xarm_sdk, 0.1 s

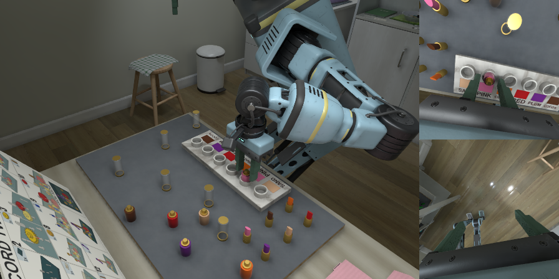R 438 -345 246, 0 0 -100, 0 -100 0, 110. L 251 515 70, -1 0 -100, 57 -82 0, 38. Base. Camera 384 1123 614, -5 -81 -59, -100 6 0
right.set_servo_cartesian([438.0, -344.5, 245.5, 180.0, 0.0, 0.0])
right.set_gripper_position(850)
left.set_servo_cartesian([251.4, 514.7, 70.1, -179.9, 0.5, 35.1])
left.set_gripper_position(297)
base.move(0.0, 0.0, 0.0)

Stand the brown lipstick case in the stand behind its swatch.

right.set_servo_cartesian([438.1, -344.6, 245.7, 180.0, 0.0, 0.0])
left.set_servo_cartesian([261.7, 517.9, 107.3, -179.9, 0.5, 35.1])
base.move(0.0, 0.1, 0.0)
